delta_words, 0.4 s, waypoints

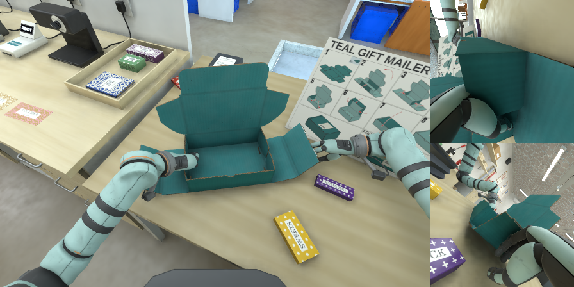R 285 515 334, -53 85 9, -83 -53 14, 19, tips 13 24 104, 18 56 105, 4 55 105. L -86 525 339, -8 74 67, -99 0 -12, 0, tips 11 -32 104, 17 -41 105, 1 -42 105. Base. Head 0 45. Camera 547, 0 80 60, 100 0 0

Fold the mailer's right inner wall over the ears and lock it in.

R left 50 up 31 away 1 tipaway 1 ccw 6 tipleft 5 close 1t499501500i500500500m500500500 L down 6 tipaway 1t507470484i498518490m503510495 B500500500
